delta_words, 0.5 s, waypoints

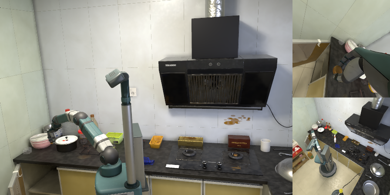R -819 798 1916, -1 100 0, -73 -1 69, 27, tips 15 24 124, 22 66 126, 4 66 125. Base. Camera 1041, -1 23 97, 100 5 0

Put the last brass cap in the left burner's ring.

R near 1 tipaway 0 close 14t501516496i498488497m500494498 B505500477
